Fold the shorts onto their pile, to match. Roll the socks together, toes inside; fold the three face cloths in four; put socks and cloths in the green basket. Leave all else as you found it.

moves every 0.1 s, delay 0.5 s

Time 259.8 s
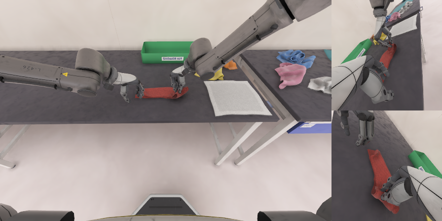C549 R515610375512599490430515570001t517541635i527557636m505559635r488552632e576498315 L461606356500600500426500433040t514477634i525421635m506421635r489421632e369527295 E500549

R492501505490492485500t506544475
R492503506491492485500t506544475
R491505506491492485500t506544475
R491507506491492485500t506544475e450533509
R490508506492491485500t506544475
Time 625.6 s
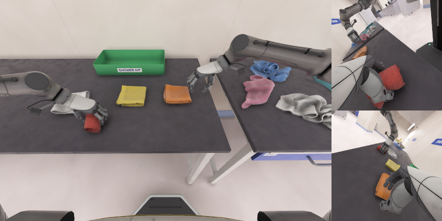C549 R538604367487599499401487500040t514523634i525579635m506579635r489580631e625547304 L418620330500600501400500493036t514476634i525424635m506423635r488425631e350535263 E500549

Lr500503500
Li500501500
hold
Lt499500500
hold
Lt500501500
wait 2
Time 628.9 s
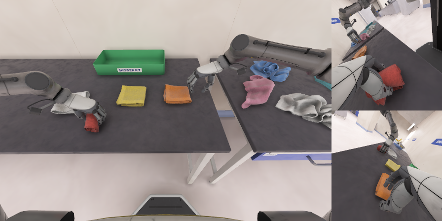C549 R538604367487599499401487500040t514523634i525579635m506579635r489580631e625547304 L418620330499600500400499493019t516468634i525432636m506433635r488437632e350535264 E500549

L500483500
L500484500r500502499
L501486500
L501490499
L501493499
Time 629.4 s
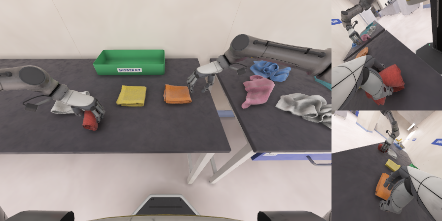C549 R538604367487599499401487500040t514523634i525579635m506579635r489580631e625547304 L418615331499600500400499493019t515468635i525433636m506433635r488438632e350533263 E500549

L500496499
hold
Lt500498499
hold
hold
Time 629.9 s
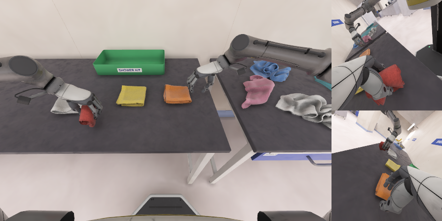C549 R538604367487599499401487500040t514523634i525579635m506579635r489580631e625547304 L418609331500600500400500493019t515468635i525433636m506433635r488439631e350531261 E500549

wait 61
R503494495500500499500 L503491502500497500500
R506489491501500498500 L505482506500494499500
R510483487501501497500 L508474508500491500500
R511481485500501496500 L509470509501490500500
R512479484500501495500 L510467511501489500500
R512479485500501495500 L510467511500489499500
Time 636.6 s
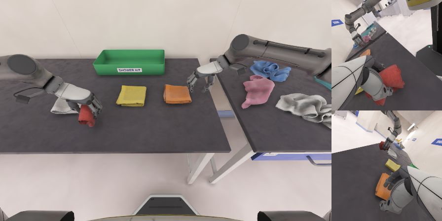C549 R538604367487599499401487500040t514523634i525579635m506579635r489580631e625547304 L418608331500600500400500493019t515469634i525433636m506433635r488439631e350531261 E500549

R511480486500501495500 L509470511500489500500
R510482487500501496500 L508474509500490500500
R508486489500501497500e503488493 L507479507500493500500
R506490492 L505484504501495499500
R503494495500500499500 L503491502
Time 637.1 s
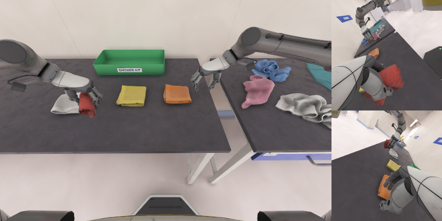C549 R542597362492600500400492501040t514523634i525579635m506579635r489580631e629541299 L421597335500600500402500480019t515469634i525433636m506433635r488439631e351528260 E500549

L501497500500499500500
hold
R500500500
hold
hold
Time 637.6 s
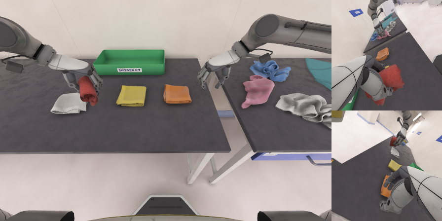C549 R547589356499600501400499503040t514523634i525579635m506579635r489580631e632534294 L425584340500600499407500464019t515469634i525433636m506433635r488439631e352525261 E500549

R501499499
R502500499
hold
hold
hold
hold
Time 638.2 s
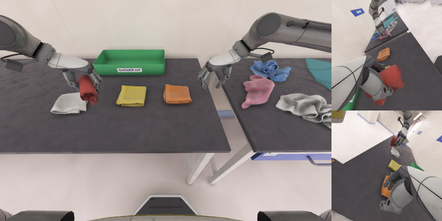C549 R548588356500600501400500503040t514523634i525579635m506579635r489580631e632534294 L425583341501600500407500462019t515469634i525433636m506433635r488439631e352525261 E500549

B501501498
R500499499 B502503495
B502504492
B503505491
B504506489
B505508487
B505508485
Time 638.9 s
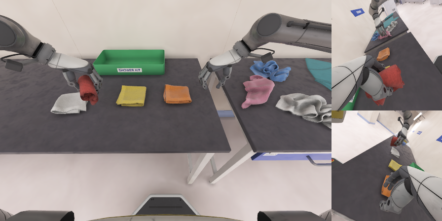C549 R548588356500600501400500503040t514523634i525579635m506579635r489580631e633534293 L425583341501600500407500462019t515469634i525433636m506433635r488439631e352525262 E500549

B505509484
B505509484
B506509484
B506509483
B506509484
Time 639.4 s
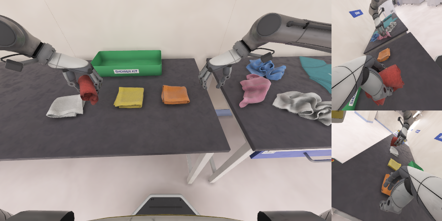C549 R548588356500600501400500503040t514523634i525579635m506579635r489580631e632534294 L425583341501600500407500462019t515469634i525433636m506433635r488439631e352525262 E500549

B505508485
B505507486
B504506487
B503506490
B502505492
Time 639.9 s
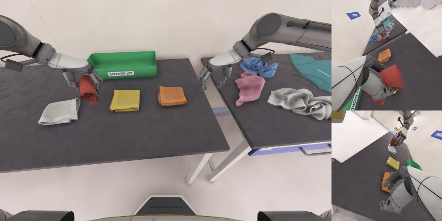C549 R548588356500600501400500503040t514523634i525579635m506579635r489580631e633534294 L425583341501600500407500462019t515469634i525433636m506433635r488439631e352525262 E500549

B502503494
hold
B501501499
B501502498
B502503495
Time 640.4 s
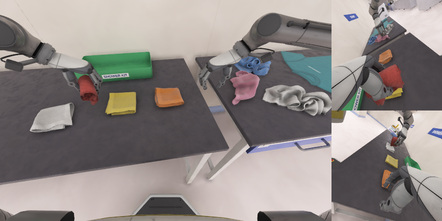C549 R548588356500600501400500503040t514523634i525579635m506579635r489580631e633534293 L425583340501600500407500462019t515469634i525433636m506433635r488439631e352525262 E500549

B502504493
B503505491
B504506488
B505507486
B505508485
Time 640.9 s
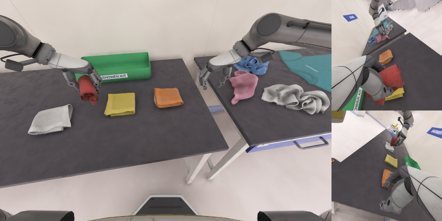C549 R548588356500600501400500503040t514523634i525579635m506579635r489580631e632534293 L425583341500600500407500462019t515469634i525433636m506433635r488439631e351525261 E500549

B505509485
B506509484
B506509483
B506509483
B505509484
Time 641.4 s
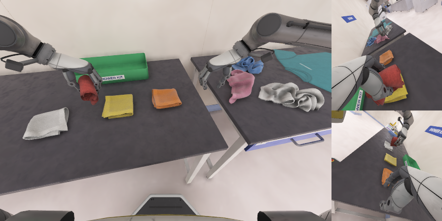C549 R548588356500600501400500503040t514523634i525579635m506579635r489580631e632534294 L425583341501600500407500462019t515469634i525433636m506433635r488439631e352525262 E500549

Lt500498500 B505508486
B504507487
B504506489
B503505491
B502504493
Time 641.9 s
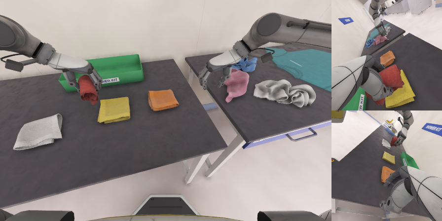C549 R548588356500600501400500503040t514523634i525579635m506579635r489580631e633534293 L425583341501600500407500462019t515469634i525433636m506434635r488439631e352525261 E500549

B501502495
hold
B501501499
B501502497
B502504493
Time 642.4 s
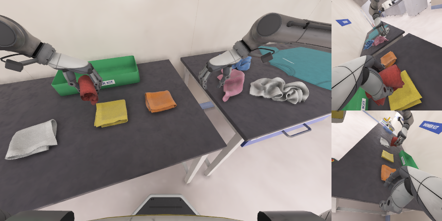C549 R548588356500600501400500503040t514523634i525579635m506579635r489580631e633534293 L425583341501600500407500462019t515469634i525433636m506434635r488439631e352525261 E500549

B503505491
B504506489
B505507487
B505508485
B505509485
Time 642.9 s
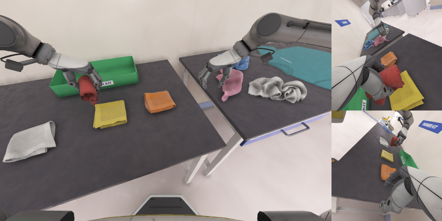C549 R548588356500600501400500503040t514523634i525579635m506579635r489580631e632534294 L425583341501600500407500462019t515469634i525433636m506434635r488439631e351525262 E500549

B505509484
B506509483
B506509484
B506508485
B505508485
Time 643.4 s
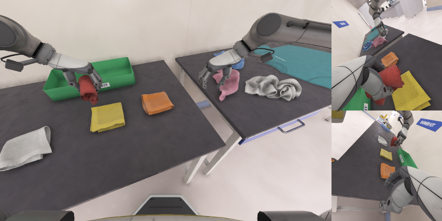C549 R548588356500600501400500503040t514523634i525579635m506579635r489580631e632534293 L425583341501600500407500462019t515469634i525433636m506434635r488439631e352525261 E500549

B504507486
B504506488
B503505491
B502504493
B501503496
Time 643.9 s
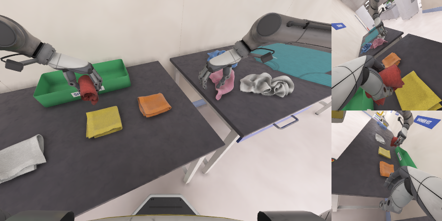C549 R548588356500600501400500503040t514523634i525579635m506579635r489580631e633534293 L425583341501600500407500462019t515469634i525433636m506434635r488439631e352525261 E500549

B501501498
B501502497
B502503495
B502502495
hold
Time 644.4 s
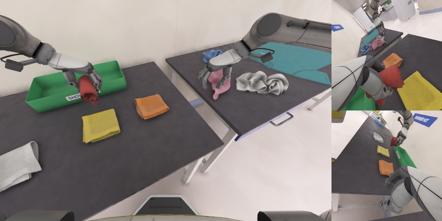C549 R548588356500600501400500503040t514523634i525579635m506579635r489580631e633534293 L425583340501600500407500462019t515469634i525433636m506434635r488439631e352525261 E500549

hold
hold
hold
hold
hold
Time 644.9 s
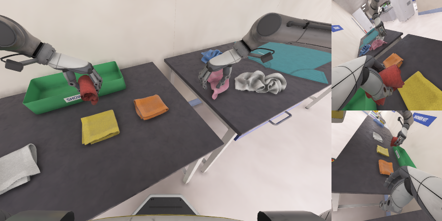C549 R548588356500600501400500503040t514523634i525579635m506579635r489580631e633534293 L425583341501600500407500462019t515469634i525433636m506434635r488439631e352525262 E500549

E514496
E542489
E574481
E596475
E597475
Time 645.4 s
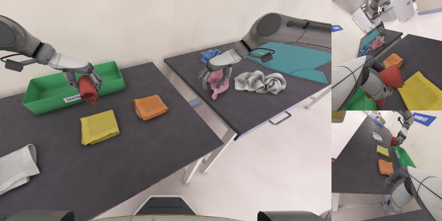C549 R548588356500600501400500503040t514523634i525579635m506579635r489580631e633534293 L425583341501600500407500462019t515469634i525433636m506434635r488439631e352525261 E500549

E575481
hold
hold
hold
hold
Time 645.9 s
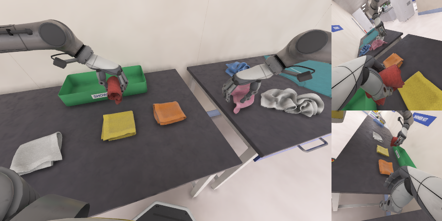C546 R577590340500600501403500526040t514523634i525579635m506579635r489580631e644535260 L454584354500600499401500485019t515469634i525433636m506434635r488439631e364527294 E514545

hold
hold
hold
L500499507
L501499515
